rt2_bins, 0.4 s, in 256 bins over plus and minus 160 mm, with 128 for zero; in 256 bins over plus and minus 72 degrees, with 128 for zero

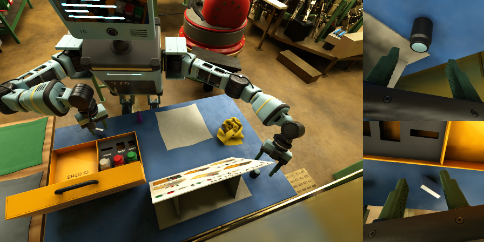R 403 -109 125, 1 0 -100, 56 -83 0, 47. L 595 618 84, 39 -35 -85, 67 74 0, 69. Base. Camera 880 196 812, -60 8 -80, 6 100 6

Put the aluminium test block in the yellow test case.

0 95 103 119 128 128 175 140 128 128 128 128 128 128 95 128 128 128
